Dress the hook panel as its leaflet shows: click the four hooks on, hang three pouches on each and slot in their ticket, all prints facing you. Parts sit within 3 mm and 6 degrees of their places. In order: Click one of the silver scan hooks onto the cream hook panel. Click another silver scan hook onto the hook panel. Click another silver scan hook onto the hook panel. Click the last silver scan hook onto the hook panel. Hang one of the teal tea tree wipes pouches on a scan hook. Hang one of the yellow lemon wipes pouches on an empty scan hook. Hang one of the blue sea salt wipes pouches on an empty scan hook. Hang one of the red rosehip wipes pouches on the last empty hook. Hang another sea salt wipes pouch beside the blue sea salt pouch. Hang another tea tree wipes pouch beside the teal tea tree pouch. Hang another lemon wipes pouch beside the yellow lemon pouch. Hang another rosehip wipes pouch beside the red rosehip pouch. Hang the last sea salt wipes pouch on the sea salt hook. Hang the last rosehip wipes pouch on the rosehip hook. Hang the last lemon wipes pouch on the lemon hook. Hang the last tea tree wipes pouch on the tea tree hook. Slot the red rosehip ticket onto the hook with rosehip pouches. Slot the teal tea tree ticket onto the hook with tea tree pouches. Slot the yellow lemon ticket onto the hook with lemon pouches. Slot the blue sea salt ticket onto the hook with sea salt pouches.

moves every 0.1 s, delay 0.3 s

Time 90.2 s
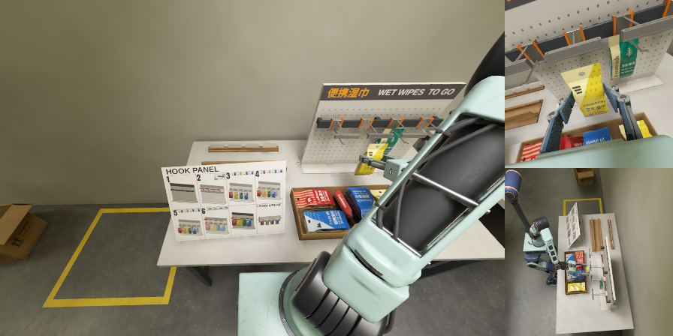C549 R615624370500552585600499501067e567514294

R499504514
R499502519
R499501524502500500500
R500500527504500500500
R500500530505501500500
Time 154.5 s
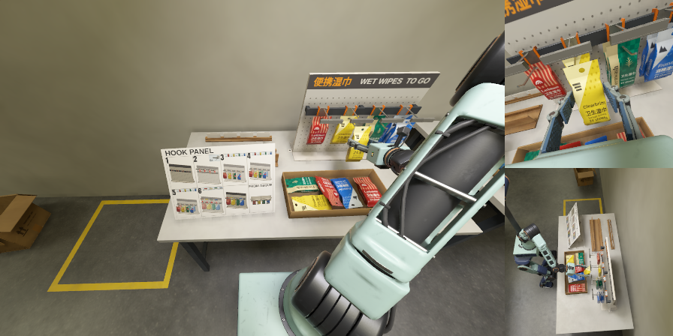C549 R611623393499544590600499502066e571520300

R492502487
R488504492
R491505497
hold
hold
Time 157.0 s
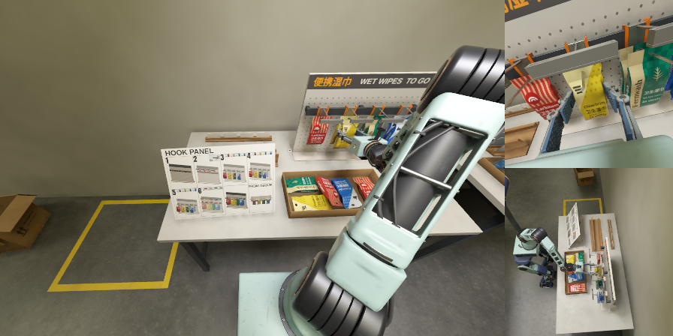C549 R606626412499533594600499501066e573528311

hold
hold
hold
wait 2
R500497494
R500493484
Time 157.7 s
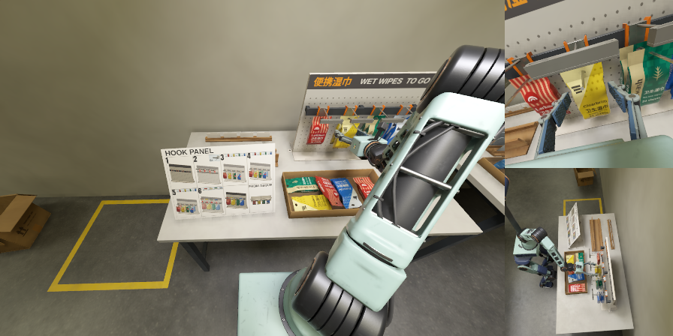C549 R606626412499534594600499501087e573528311

R501489472
R501487463
R501493459500496495500
R501508460498490486500
R502519464497484479460
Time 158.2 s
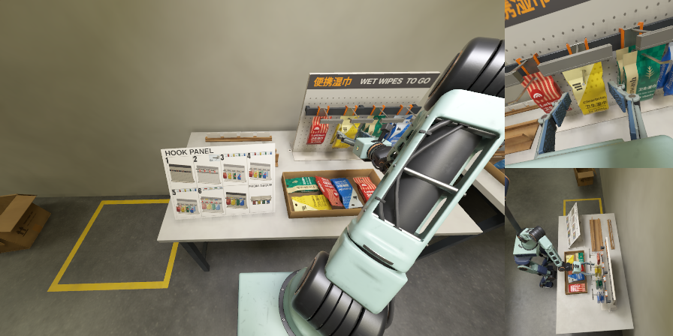C549 R606624407500534594600499501087e572525307

R501521469496480474460
R501519476495479472460
R500514483495479472460
R500511488495478472460
R501507491495478472472
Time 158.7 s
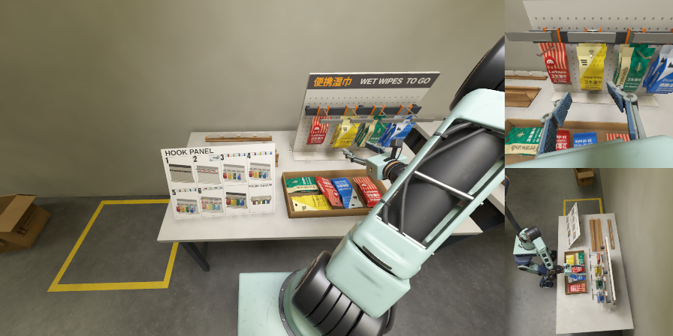C549 R607626386492538592595475518082e575522301

R500505494496478473500
R499504496496478474500
R500503497496477474500
R500502497496476474500
R500503496497477474500
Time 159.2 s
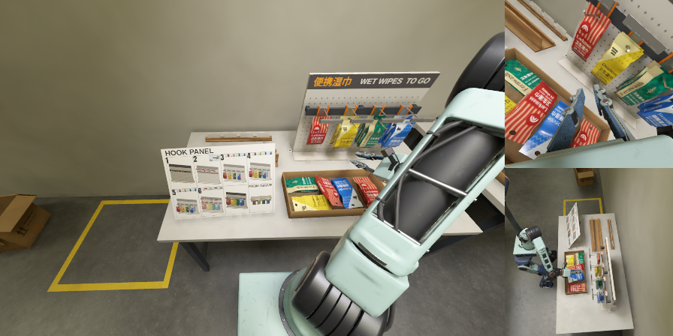C549 R607632378479555581549434558022e573522303

R500504495497476474500
R499505494497476475500
R500506493497475476500
R500508490497475477500
R501510487497474477500
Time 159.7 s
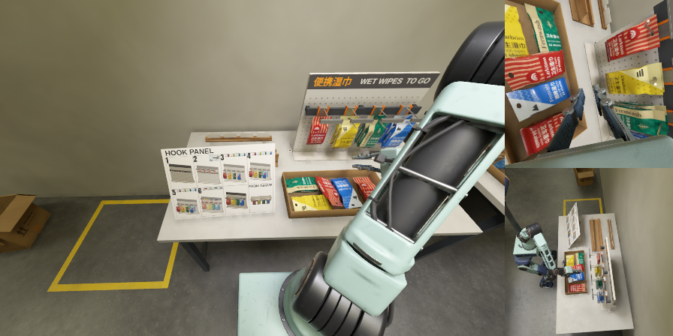C549 R607634375478572566483430570022e568520303

R501512485497473477500
R501513483497472478500
R501515481497472479500
R501517479497471479500
R501519477497472481500
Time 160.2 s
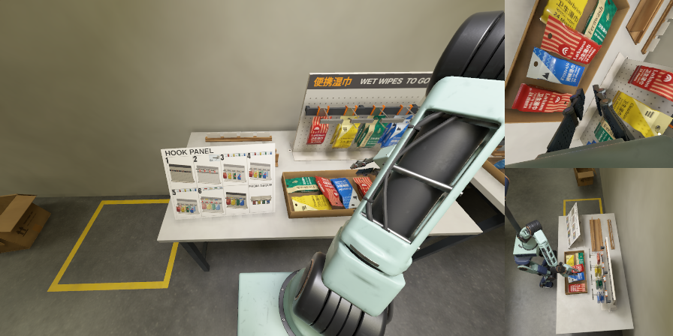C549 R607639369484584552426455549022e564518303

R501520476497473483500
R501518479497477486500
R501515484498483490500e502502502
R500511490498490494500e501502503
R500505497499496497500e500501502
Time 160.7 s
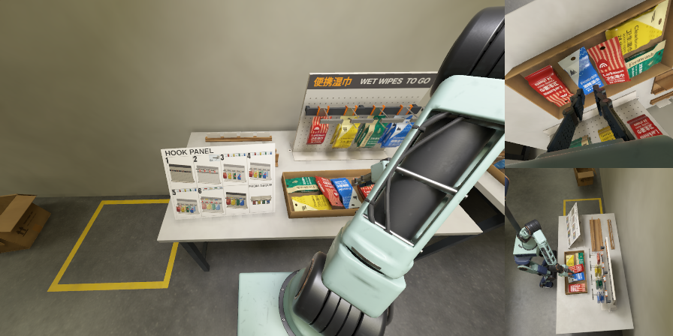C549 R608648357491591541401490502022e565517302

Re500500501
hold
hold
hold
R499504509
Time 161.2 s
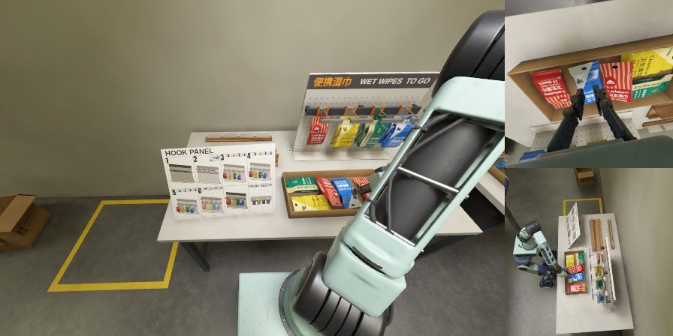C549 R608653353495593537401500485022e565518302

R497508519
R496512527
R496514530
R496516527
R497517519
R499516510
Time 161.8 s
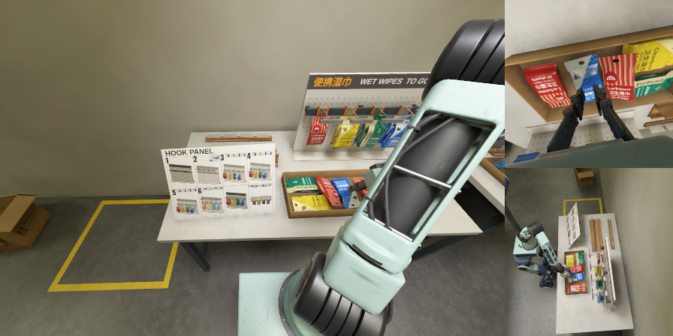C549 R607656360494593537401500485022e566521307

R501513503
R507508500
R512504501
R517502501
R517502500
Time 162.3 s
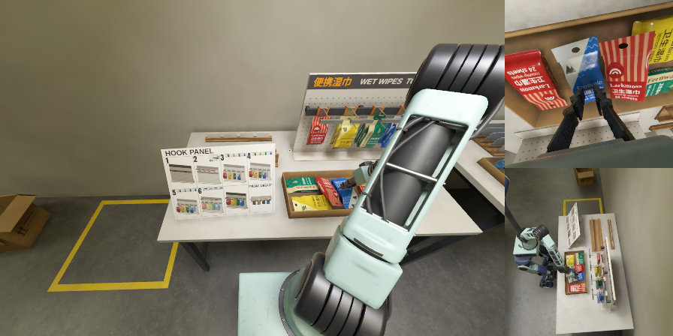C549 R606665369494593537401500485022e569528314

R514502500
R511500500500500500540
R506493498500500501540
R499485496499500504540
R485483489499498511540
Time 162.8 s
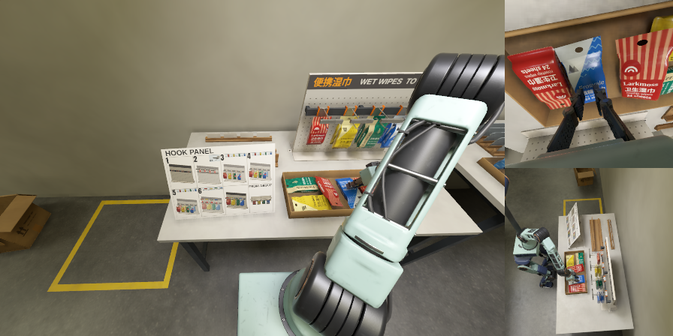C549 R614665370495593537401500485022e572531315

R474485481498497519540e505498494
R469486476498497524535e511503495
R467487475498496525500
R473489479498497521500
R481492486498498515500
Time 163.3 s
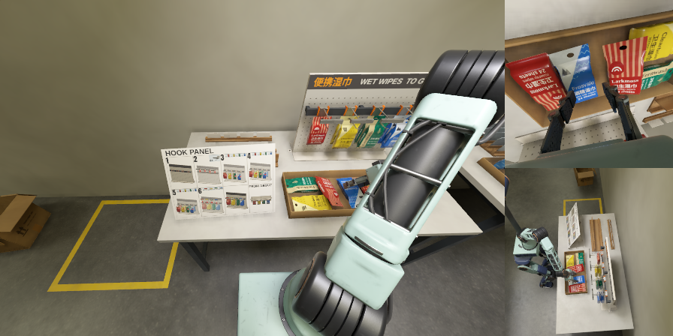C549 R609659365479591535403484483071e573529312

R489496492499498508500
hold
hold
hold
hold
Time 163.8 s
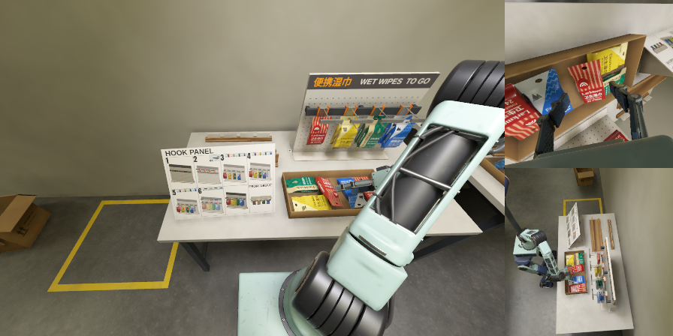C549 R597654355450581531413454480092e579531310

R491508504501500495500
R483516507502500490500
R481522508502500491500
R484524508501500495500
R488522508
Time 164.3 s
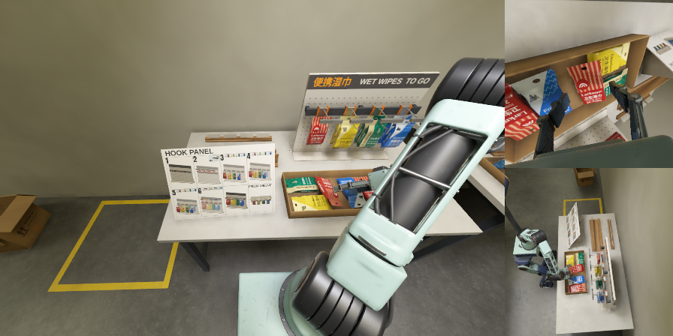C549 R594656356454583532412458479092e577531310

R491518507
R496510503
hold
hold
R500500500500500500477
